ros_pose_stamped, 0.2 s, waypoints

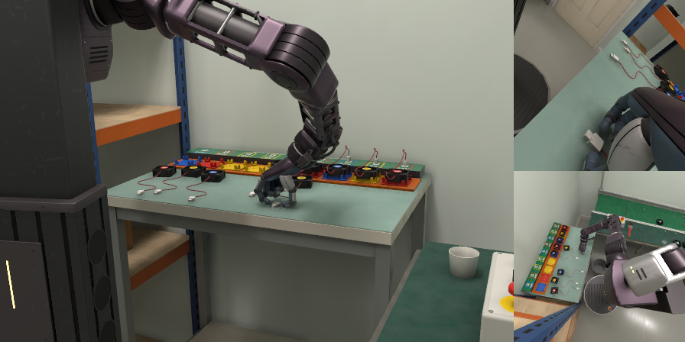R 240 -365 -1, 2 4 -100, 23 97 4, 16, tips 14 18 90, 14 57 91, 5 36 62, -9 34 54, -18 33 48. Base. Camera -884 -584 379, 94 22 -25, 22 -98 -3
pose: {position: {x: 0.2402, y: -0.3653, z: -0.0006}, orientation: {x: 0.118, y: 0.993, z: 0.019, w: 0.006}}
gripper: {position: 0.0161}
thumb: {thumb_x: 0.0137, thumb_y: 0.0181, thumb_z: 0.0905}
index: {index_x: 0.0142, index_y: 0.0573, index_z: 0.0914}
middle: {middle_x: 0.0054, middle_y: 0.0363, middle_z: 0.0617}
ring: {ring_x: -0.0087, ring_y: 0.0343, ring_z: 0.0536}
little: {little_x: -0.0184, little_y: 0.0331, little_z: 0.0484}
base: {forward: 0.0000, left: 0.0000, turn_left: 0.000}

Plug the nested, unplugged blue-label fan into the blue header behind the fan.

pose: {position: {x: 0.2572, y: -0.3544, z: 0.0171}, orientation: {x: 0.113, y: 0.993, z: 0.019, w: -0.004}}
gripper: {position: 0.0074}
thumb: {thumb_x: 0.0137, thumb_y: 0.0251, thumb_z: 0.0885}
index: {index_x: 0.0152, index_y: 0.0503, index_z: 0.0884}
middle: {middle_x: 0.0054, middle_y: 0.0363, middle_z: 0.0587}
ring: {ring_x: -0.0087, ring_y: 0.0343, ring_z: 0.0516}
little: {little_x: -0.0174, little_y: 0.0331, little_z: 0.0464}
